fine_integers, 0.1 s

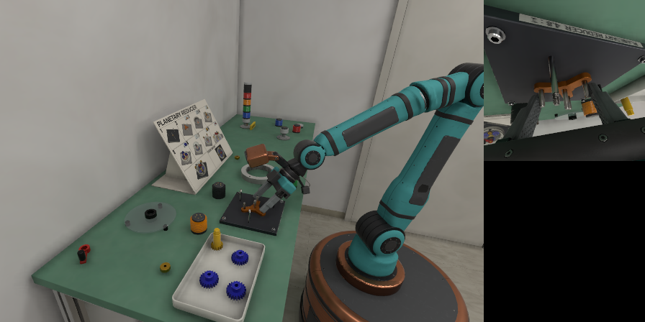R 483 256 42, 55 38 -74, -57 82 0, 69. Camera 281 969 537, 32 -85 -42, -93 -37 4
48278,25644,4248,-7273,23094,2791,6924

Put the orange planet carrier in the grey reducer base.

48269,25689,4146,-7282,23088,2817,7924
